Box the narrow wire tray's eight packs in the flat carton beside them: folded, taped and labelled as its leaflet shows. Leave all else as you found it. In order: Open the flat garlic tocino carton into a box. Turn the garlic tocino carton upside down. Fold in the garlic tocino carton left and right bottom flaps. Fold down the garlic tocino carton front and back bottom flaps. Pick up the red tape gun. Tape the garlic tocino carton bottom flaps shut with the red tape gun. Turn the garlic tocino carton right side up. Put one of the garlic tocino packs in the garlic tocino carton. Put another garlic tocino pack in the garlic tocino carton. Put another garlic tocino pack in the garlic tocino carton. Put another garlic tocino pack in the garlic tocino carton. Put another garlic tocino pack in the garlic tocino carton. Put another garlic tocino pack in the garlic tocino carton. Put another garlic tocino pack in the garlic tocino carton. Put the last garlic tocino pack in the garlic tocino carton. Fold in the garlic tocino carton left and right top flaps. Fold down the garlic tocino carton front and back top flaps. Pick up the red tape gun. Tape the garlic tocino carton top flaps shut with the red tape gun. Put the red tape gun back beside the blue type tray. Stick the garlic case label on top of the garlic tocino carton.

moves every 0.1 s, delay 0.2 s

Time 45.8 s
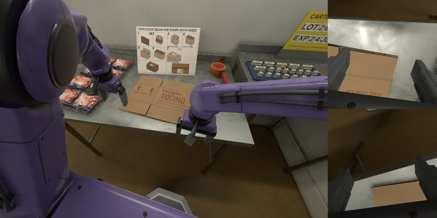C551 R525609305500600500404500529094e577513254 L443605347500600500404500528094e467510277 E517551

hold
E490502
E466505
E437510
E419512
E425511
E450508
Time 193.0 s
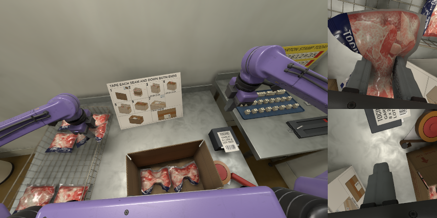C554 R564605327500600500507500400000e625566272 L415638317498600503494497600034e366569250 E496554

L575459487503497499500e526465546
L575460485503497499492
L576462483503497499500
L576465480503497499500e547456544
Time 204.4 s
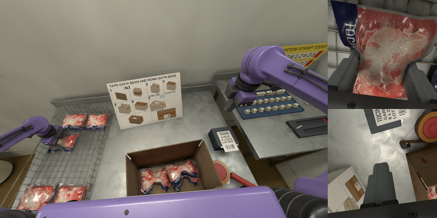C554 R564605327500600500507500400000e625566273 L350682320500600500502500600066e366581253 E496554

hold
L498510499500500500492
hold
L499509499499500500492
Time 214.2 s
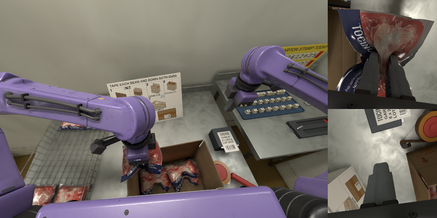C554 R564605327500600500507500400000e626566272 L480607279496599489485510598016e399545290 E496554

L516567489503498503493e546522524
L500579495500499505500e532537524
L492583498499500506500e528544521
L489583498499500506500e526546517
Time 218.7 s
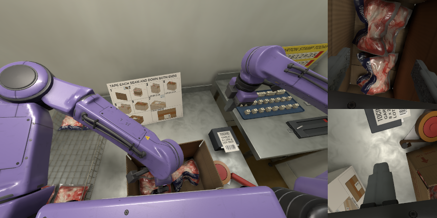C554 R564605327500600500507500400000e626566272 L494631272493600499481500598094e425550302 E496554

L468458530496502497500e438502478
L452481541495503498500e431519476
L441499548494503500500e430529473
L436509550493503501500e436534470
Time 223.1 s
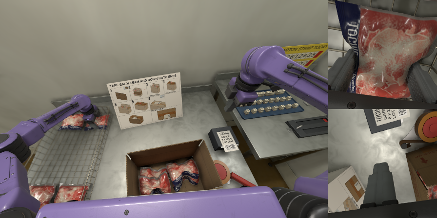C554 R564605327500600500507500400000e625566273 L389681355500600501498499600076e382592280 E496554

L499511499499500500492
hold
L499511498499500500492
hold
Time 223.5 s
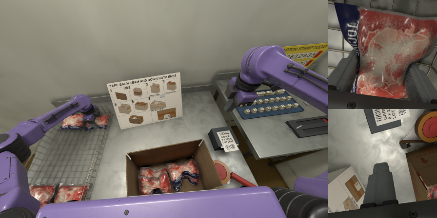C554 R564605327500600500507500400000e625566273 L389681356500600501499499600068e382592280 E496554

L499510498499501500492
hold
L499509499499500500492
L499508499
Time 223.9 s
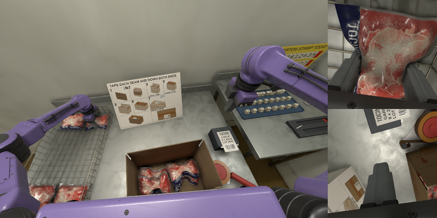C554 R564605327500600500507500400000e625566273 L389681355500600501499499600062e382592280 E496554

L499506499498500500492
L499504498
L499499498
L499491498499500500492
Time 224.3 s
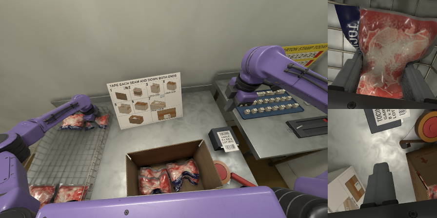C554 R564605327500600500507500400000e625566273 L389681355500600501499499600056e382591279 E496554

L499478498499500500492
L500457499
L500439500500500500492e486477489
L501427500500500500492e486475488
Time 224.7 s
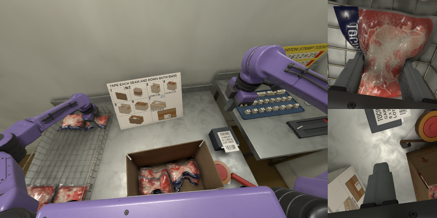C554 R564605327500600500507500400000e626566272 L389678354500600500499500600053e381590278 E496554

L500432499
L500452500
L499476500499500499492
L500492500
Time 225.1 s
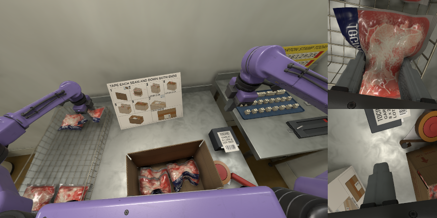C554 R564605327500600500507500400000e626566273 L389656354499600500499500600050e377582274 E496554

hold
hold
L500498499501500500492
hold
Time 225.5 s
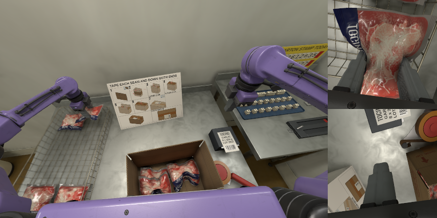C554 R564605327500600500507500400000e626566272 L389653354500600499499501600048e376580273 E496554

L500499500
hold
L500500500500500501492
hold
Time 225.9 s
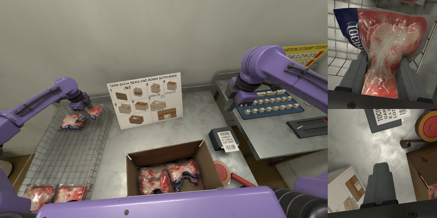C554 R564605327500600500507500400000e626566272 L389653354500600500499500600045e376580273 E496554

hold
hold
L500499500500500500492
hold
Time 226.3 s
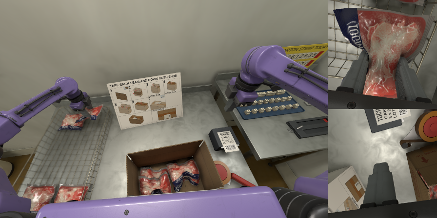C554 R564605327500600500507500400000e626566272 L389653354500600500499500600042e376580273 E496554

hold
hold
L501499500500500500492
hold
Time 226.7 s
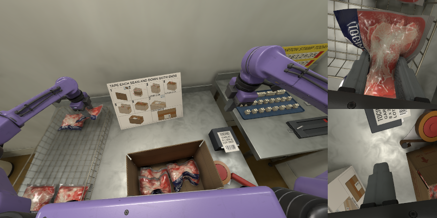C554 R564605327500600500507500400000e626566272 L389653354500600500499500600040e376580273 E496554

hold
L500499499500500500492
hold
hold
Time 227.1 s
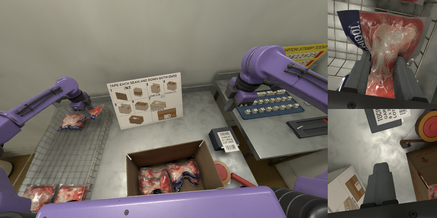C554 R564605327500600500507500400000e626566272 L389653354500600500499500600034e376580273 E496554

L500499500500500500492
L500499500500500500492
hold
hold
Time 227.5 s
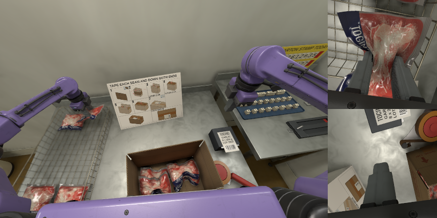C554 R564605327500600500507500400000e626566272 L389653354500600500499500600032e376580273 E496554

L500499500500500500492
hold
L500499500500500500492
hold
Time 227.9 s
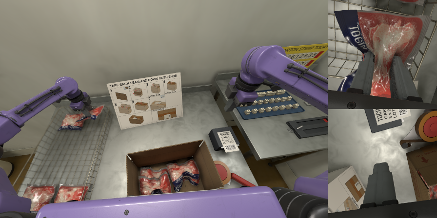C554 R564605327500600500507500400000e626566272 L389653354500600500499500600028e376580273 E496554

L500499499500500500492
hold
hold
hold
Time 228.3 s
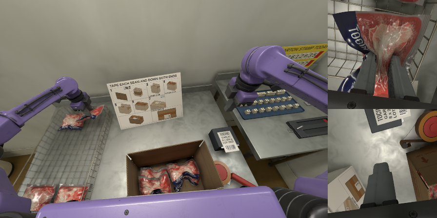C554 R564605327500600500507500400000e626566272 L389653354500600500499500600022e376580273 E496554

L501499500500500500492
hold
hold
L500499500
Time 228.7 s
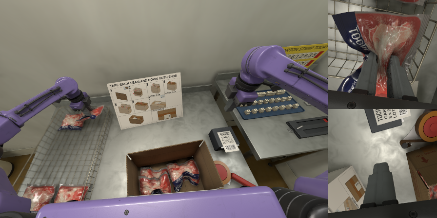C554 R564605327500600500507500400000e626566272 L389653354500600500499500600020e376580273 E496554

L500499500500500500492
hold
hold
hold
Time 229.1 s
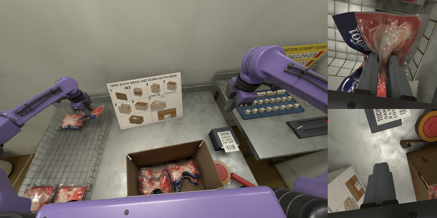C554 R564605327500600500507500400000e626566272 L389653354500600500499500600017e376580273 E496554

L500499500500500500493
hold
hold
hold
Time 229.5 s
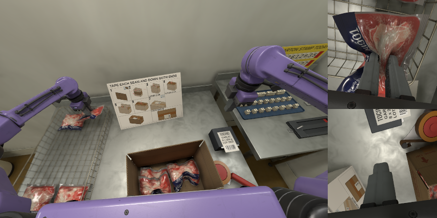C554 R564605327500600500507500400000e626566272 L389653354500600500499500600015e376580273 E496554

L500499499500500500493
hold
hold
hold
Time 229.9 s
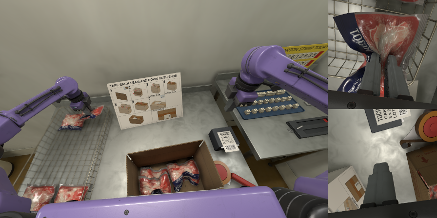C554 R564605327500600500507500400000e626566272 L389653354500600500499500600012e376580273 E496554

L500499500500500500495
hold
hold
hold
